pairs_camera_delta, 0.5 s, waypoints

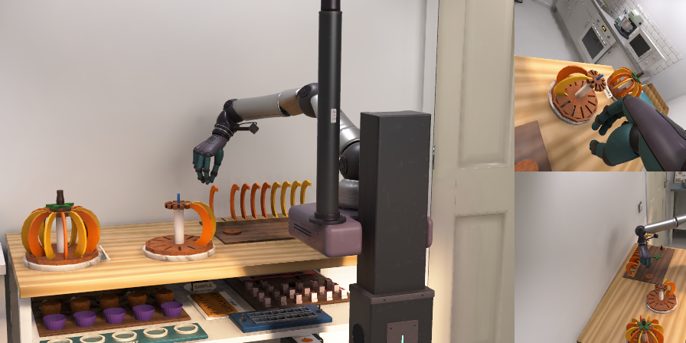R -149 22 2586, -12 98 17, -58 7 -81, 14, tips 15 33 124, 24 62 126, 7 61 126, -10 40 66, -21 39 60. Base. Camera 637, 0 -99 -17

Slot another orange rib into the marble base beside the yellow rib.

position x=+5 y=-2 z=+157 rotation rx=+14.0 ry=+34.3 rz=+11.3 thumb thumb_x=+0 thumb_y=+0 thumb_z=+0 index index_x=+0 index_y=+0 index_z=+0 middle middle_x=+0 middle_y=+0 middle_z=+0 ring ring_x=+0 ring_y=+0 ring_z=+0 little little_x=+0 little_y=+0 little_z=+0 | base forward=+0 left=+0 turn_left=+0.0
